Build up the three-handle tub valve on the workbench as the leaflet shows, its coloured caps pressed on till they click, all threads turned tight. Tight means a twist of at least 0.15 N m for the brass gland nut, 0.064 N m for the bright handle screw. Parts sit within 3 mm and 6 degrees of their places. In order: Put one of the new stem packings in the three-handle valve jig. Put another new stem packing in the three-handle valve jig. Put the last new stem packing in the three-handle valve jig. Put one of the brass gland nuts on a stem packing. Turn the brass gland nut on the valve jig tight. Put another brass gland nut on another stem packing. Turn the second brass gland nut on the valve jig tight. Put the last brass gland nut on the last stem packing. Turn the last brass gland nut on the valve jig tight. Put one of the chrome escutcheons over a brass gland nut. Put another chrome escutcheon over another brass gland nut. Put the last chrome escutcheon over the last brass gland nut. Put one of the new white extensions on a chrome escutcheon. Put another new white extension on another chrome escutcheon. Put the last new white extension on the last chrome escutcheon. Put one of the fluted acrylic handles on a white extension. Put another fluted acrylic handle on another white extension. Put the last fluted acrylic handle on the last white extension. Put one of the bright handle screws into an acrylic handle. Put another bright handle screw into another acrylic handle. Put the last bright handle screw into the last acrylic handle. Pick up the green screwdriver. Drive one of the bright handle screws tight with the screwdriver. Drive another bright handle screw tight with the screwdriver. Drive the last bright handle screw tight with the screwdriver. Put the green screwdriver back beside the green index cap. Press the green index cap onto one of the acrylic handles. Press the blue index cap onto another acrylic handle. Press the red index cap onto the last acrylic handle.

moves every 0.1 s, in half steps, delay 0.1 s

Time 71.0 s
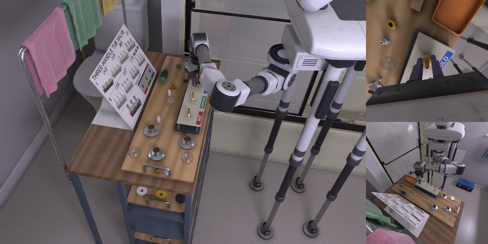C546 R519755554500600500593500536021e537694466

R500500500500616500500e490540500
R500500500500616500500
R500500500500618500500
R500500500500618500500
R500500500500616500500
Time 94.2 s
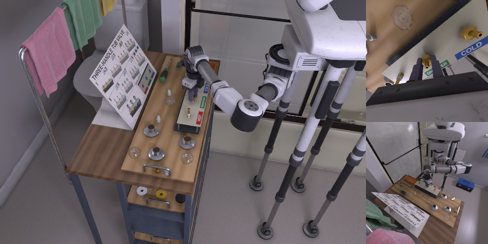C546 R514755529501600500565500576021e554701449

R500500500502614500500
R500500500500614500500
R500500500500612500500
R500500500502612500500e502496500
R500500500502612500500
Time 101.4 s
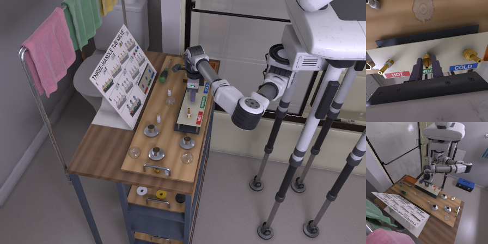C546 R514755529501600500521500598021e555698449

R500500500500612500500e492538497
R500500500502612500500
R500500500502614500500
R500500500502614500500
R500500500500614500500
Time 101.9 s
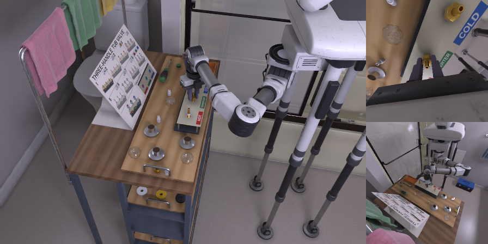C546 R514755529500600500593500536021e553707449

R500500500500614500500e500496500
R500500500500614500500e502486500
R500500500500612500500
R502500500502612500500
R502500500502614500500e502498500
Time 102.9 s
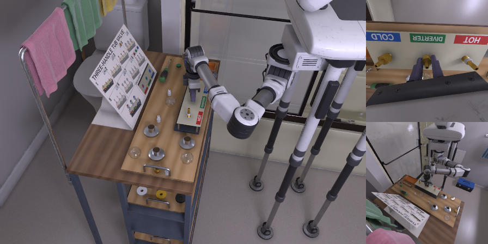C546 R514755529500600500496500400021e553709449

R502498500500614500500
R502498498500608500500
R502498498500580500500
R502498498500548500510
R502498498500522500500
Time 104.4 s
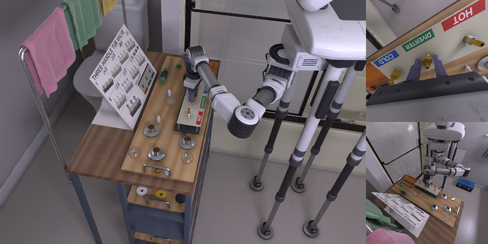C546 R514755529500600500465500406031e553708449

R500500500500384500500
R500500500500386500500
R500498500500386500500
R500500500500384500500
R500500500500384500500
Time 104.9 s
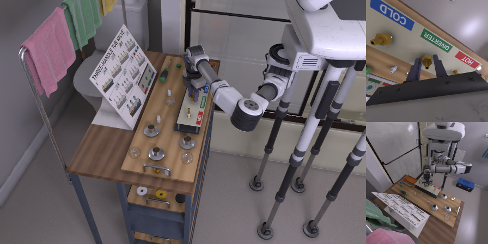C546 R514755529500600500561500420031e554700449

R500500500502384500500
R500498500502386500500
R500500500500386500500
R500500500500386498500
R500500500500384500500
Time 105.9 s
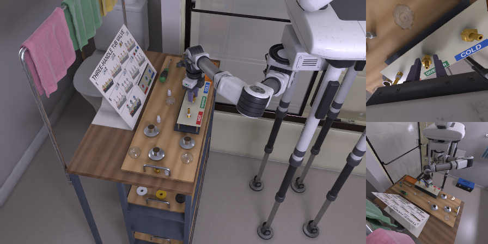C546 R514755529500600500545500589031e558686451

R500500500500386500500e496514497
R500500500500384500500
R500500500500384500500e500498502
R500500498500384498500e500502500
R500500500500386498500
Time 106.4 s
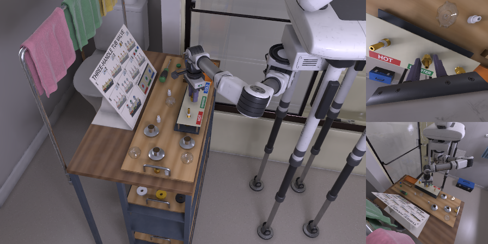C546 R514755529500600500449500586031e558686451

R500500500500392500500e499496504
R500500500498428500500
R500500502500470500500
hold
R500500500500500500494
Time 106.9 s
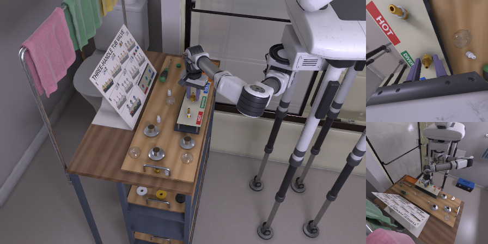C546 R514755529501600500409500540031e558686451

hold
hold
hold
R500500500500502500494
hold
R500500500500500500494
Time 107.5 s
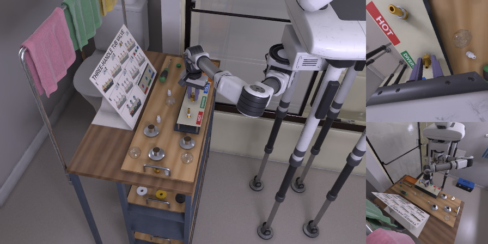C546 R514755529501600500409501541021e558686451

hold
hold
hold
R500500500500544500500
R500500500500588500500e494534489
R500500500500612500500
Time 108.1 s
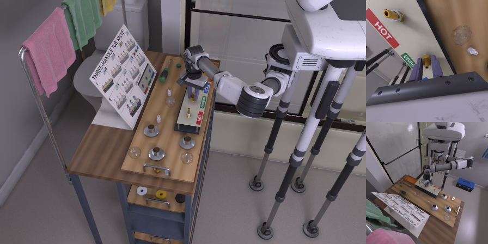C546 R514755529501600500418501557021e558686451

R500500500502612500500
R500500500502612500500
R500500500502612500500e493540493
R500500500502614500500
R500500500502614500500
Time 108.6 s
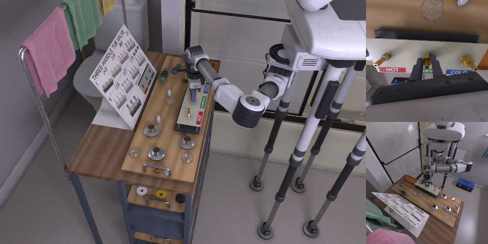C546 R514755529501600500502500600021e555696449

R500500500502612500500
R500500500502612500500
R500500500502614500500e494536499
R500500500502614500500
R500500500502612500500
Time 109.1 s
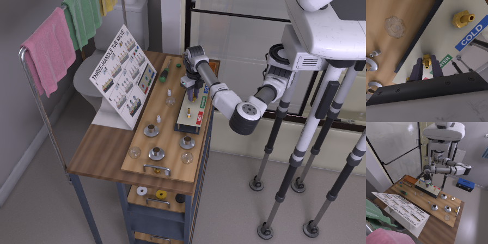C546 R514755529500600500585500553021e554704449

R500500502502612500500
R500498502500614500500e498508498
R500498502500614500500e500492500
R502498500502614500500
R502498500502612500500
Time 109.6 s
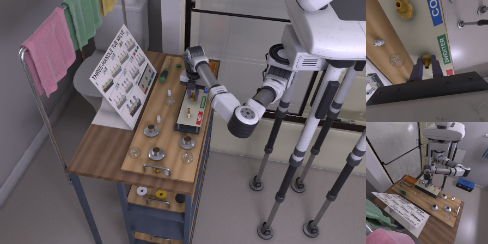C546 R514755529500600500591500459021e553708449

R502498500500612500500e500500500
R502498500500614500500e502484500
R502498500500614500500
R502498500500614500500
R502498500500614500500e500498500
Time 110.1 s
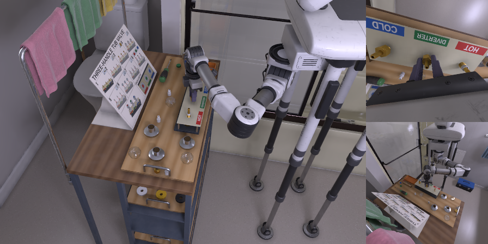C546 R514755529500600500516500401021e553708449

R502498500500614500500e505484497
R502498500500612500500
R502498498500608500500
R502498498500580500500
R502498498500548500510
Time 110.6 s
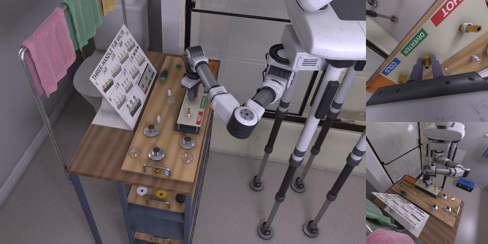C546 R514755529500600500428500430021e552709449

R502498498500522500500
hold
hold
hold
hold
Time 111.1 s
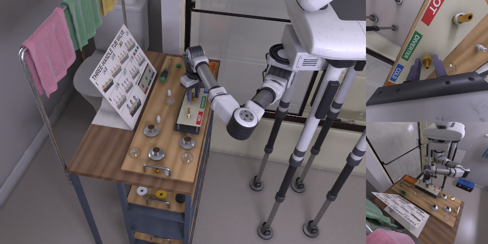C546 R514755529500600500419500441031e552711449

R500500500500492500500
R500500500500458500500
R500500500500418500500
R500500500500396500500
R500500500500392500500
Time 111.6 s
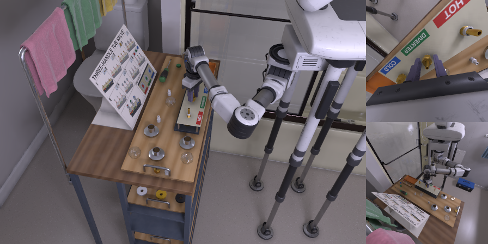C546 R514755529500600500446500416031e553709449

R500500500500390500500
R500500500500390500500
R500500500500392500500
R500500500500392500500
R500500500500390500500
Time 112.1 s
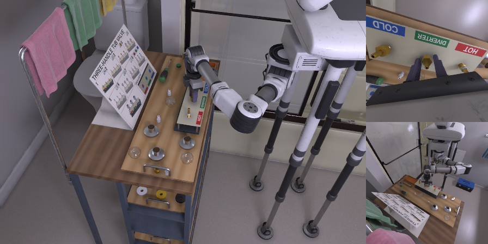C546 R514755529500600500537500407031e554702449

R500500502500390500500
R500498502500392500500
R500498500500392500500e509462504
R500500500502392500500
R500500500502390500500
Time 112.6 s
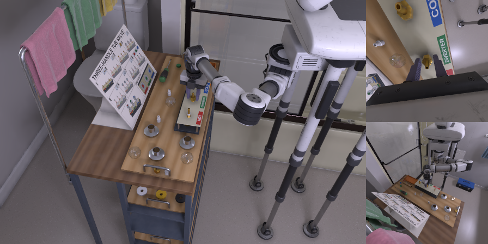C546 R514755529500600500597500476031e556694450

R500500500500390500500
R500500500500392498500
R500500500500392498500e500498502
R500500500500390500500
R500500500500390500500e498506500
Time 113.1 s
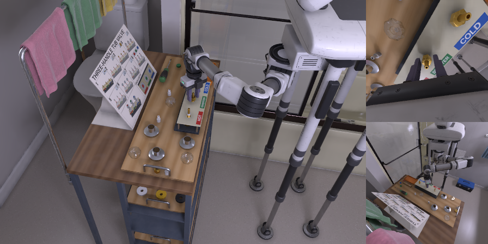C546 R514755529501600500576499566031e558686451

R500500500500392500500e500502500
R500500500500392500500
R498500500498398500500e498504498
R500498500498432500500e495520493
R500500500500472500500
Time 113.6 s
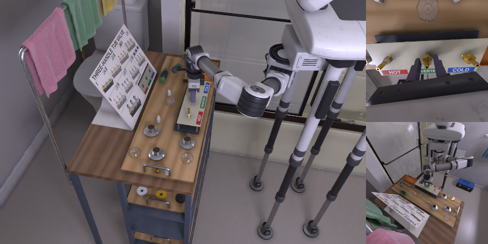C546 R514755529500600500494500600031e558686451

hold
R500500500500500500494
hold
hold
hold
hold
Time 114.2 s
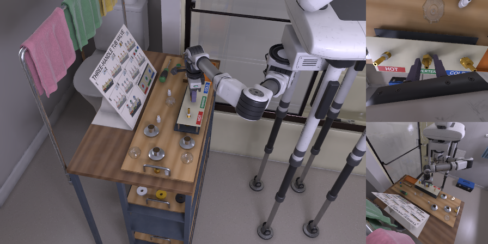C546 R514755529500600500489500599026e557689451

R500500500500500500494
hold
R500500500500502500494
hold
R500500500500500500500
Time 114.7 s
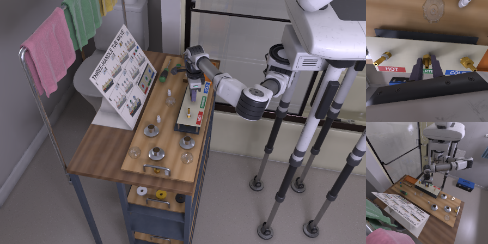C546 R514755529500600500490500599021e557689451

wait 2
R500500500500542500500
R500500500500582500500
R500500500500604500500
R500500500500606500500
R500500500502608500500
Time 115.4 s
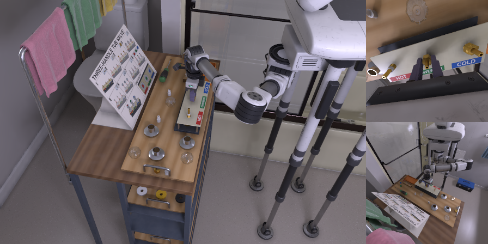C546 R514755529500600500534500594021e556693450

R500500500502608500500
R500500500500606500500
R500500500500606500500
R500500500500606500500
R500500500500608500500e492534499
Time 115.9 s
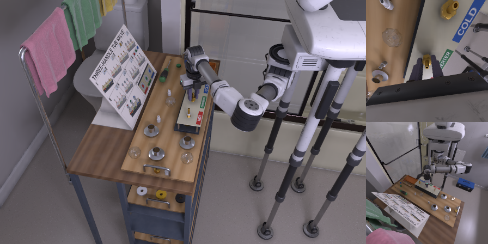C546 R514755529500600500596500529021e555700449

R500500500502608500500
R500500500502606500500
R500500500500606500500
R500500500500606500500
R502500500500608500500e502492498
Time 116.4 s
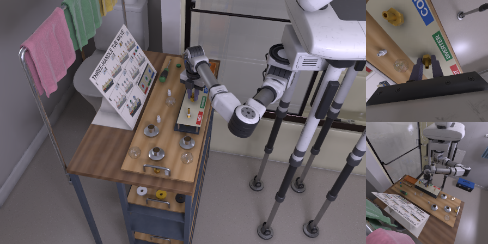C546 R514755529501600500580500440021e553708449

R502500500500608500500
R502500500500606500500
R502500500502602500500
R502500500502578500500
R500500500500550500500
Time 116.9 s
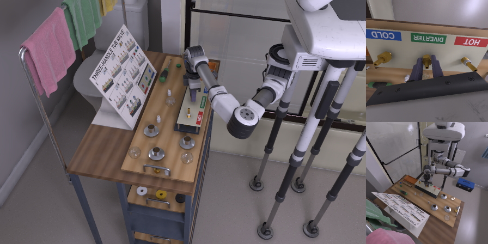C546 R514755529501600500502500400021e552710449

R500500500500524500500
hold
hold
R500500500500502500510
R500500500500502500508
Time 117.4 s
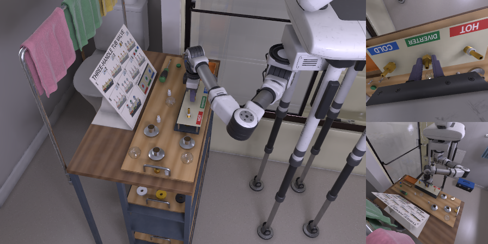C546 R514755529500600500480501402023e552711449

hold
hold
R500498500
R500492500e502478502
R500480500e504462503
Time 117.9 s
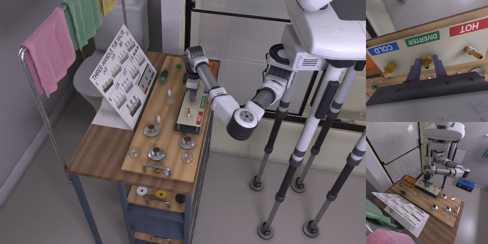C546 R514755529501600500479501402031e552711449

R500464500e508446501
R500454500e508452501
R500458498
R500470500500494500500
R500486500500458500500
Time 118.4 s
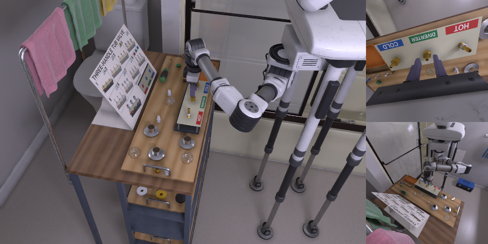C546 R514746529500600500480500402031e554701449

R500496500500418500500
R500500500500394500500
R500500500500390500500
R500500500500390498500e509468504
R500500500500392498500
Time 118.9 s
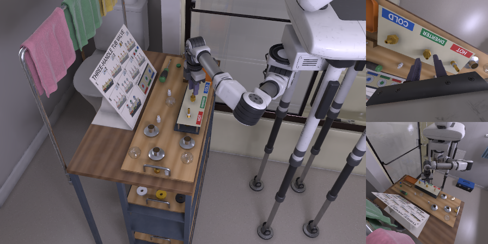C546 R514745529500600500552500415031e556693450

R498500500500392500500
R500500500500390500500
R500498500500390500500e509472508
R500500500500390500500e500502500
R500500500500390500500e498506500
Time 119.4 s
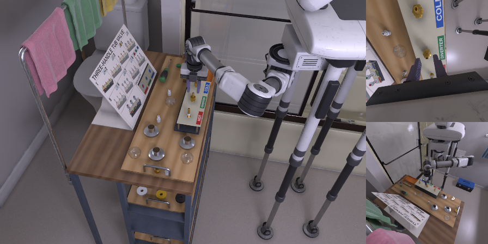C546 R514744529500600500600500493031e559684451

R500500500500390498500e496510497
R500500500500390500500e498502502
R500500500500392500500e502496500
R500500500500392500500e502500498
R500500500500390500500e500500500
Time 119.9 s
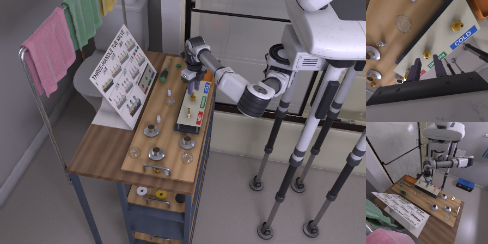C546 R514744529500600500563500578031e559685451

R500500500500390500500e496510499
R500500498500396500503
R498496491500432500500
R492492478500468500500
R483492460500480500500
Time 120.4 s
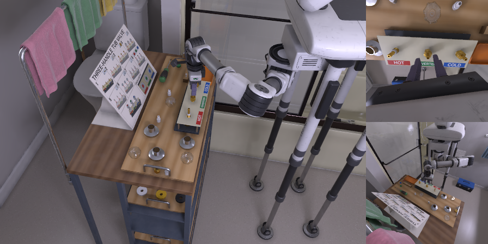C546 R514744528500600500490500600034e560684451

R474496442500474498500
R467500423500466498500
R462502408500462500500
R459504403498460502500
R460508405495462505500
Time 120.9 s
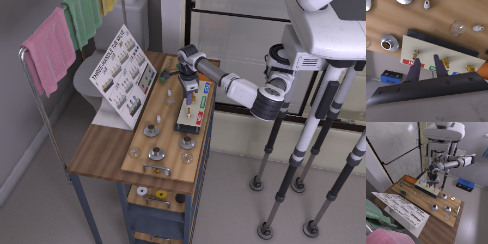C546 R506743510500600501464500593034e568685446

R463512414488464508500
R466516421486464512500e517500495
R465518424483464513500e508522489
R463520422483466513500e504530487
R463520422481466515500e503516492
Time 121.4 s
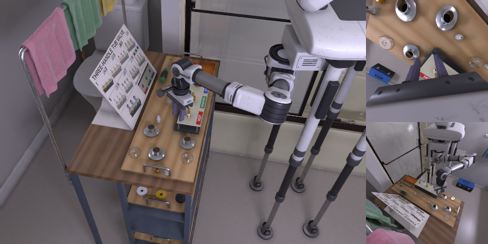C546 R497747489494599490436504577034e574686444

R466518421481466515500
R465518422483466513500
R466518421483466513500
R466520421483466515500
R467520423483466515500
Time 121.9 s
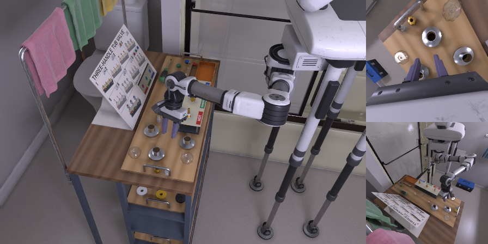C546 R488752468488595472416505554034e574688443

R471518428483464513500
R471518434483466513500
R474522440486474510500
R479530447491484506500
R487532461495492503500
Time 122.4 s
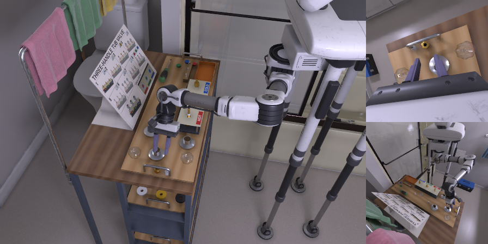C546 R480757451488589457404501529034e570689444

R493528474
R496516489
hold
R500502500
hold
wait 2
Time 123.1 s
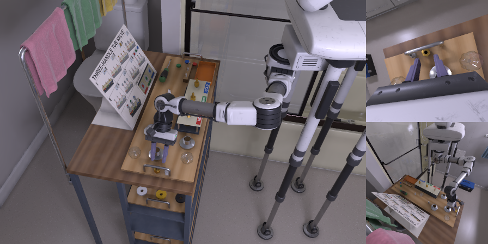C546 R479762446488589455404500527034e569692443

hold
R499506494
R498514487498500502500
R497526481
R495532481
R495530483
R496524489
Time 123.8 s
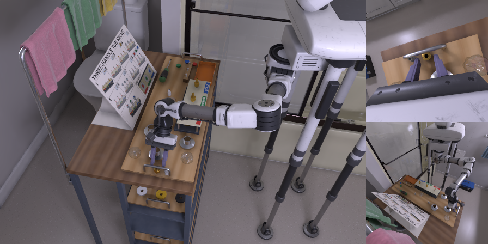C546 R478766443487588454404500527034e569695443

R497514493
R499508496
hold
hold
R500500500500500500494
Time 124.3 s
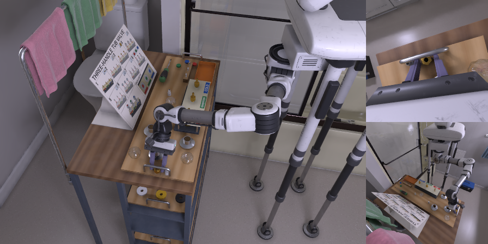C546 R478770441487588454404500527034e568697443

hold
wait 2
R502500500500500500494
R502500500500500500494
R500500500500500500494
hold
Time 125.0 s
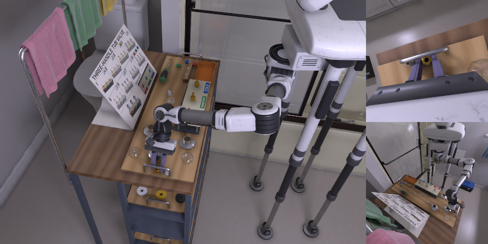C546 R478770441487588454404500527024e569697442

R500500500500500500494
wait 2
R501498506500498500500
R504496511500492500500
R509496518500482500500
R512498521500474500500
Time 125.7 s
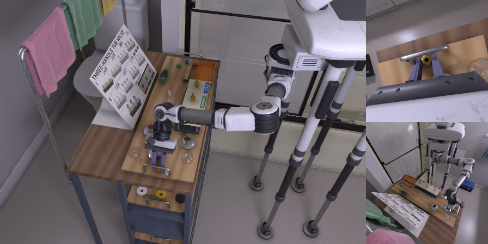C546 R479769443489588454403500523024e568697443

R519500520500470500500
R525500517500472500500
R526502511500480498500
R519502508500490498511
R510502502500496500500
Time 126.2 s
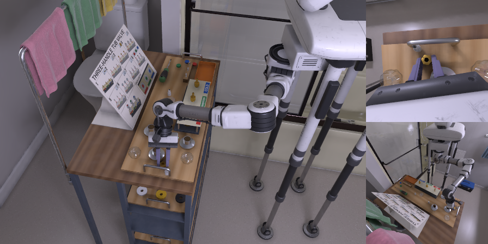C546 R484770447499588453400500502024e566696444

hold
hold
hold
R500502500504502499500
R500502500509506498500
R500500500517510497500
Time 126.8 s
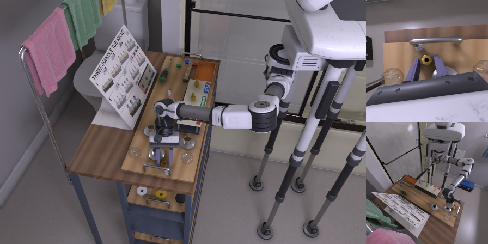C546 R484770447499588453400500502035e566696444

R498500500523516496500
R498500498529520495500
R500500498532522494500
R500500500532522494500
R500500500531522496500
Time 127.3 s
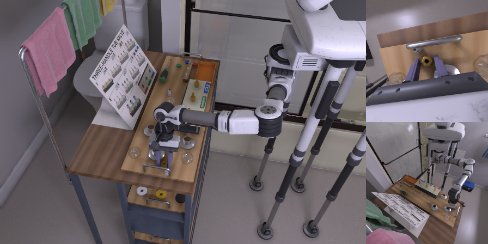C546 R484770447498596472401502516035e571700441

R502500498531520496500
R502498498529518495500
R500500500521514496500
R500500500513510498500
hold
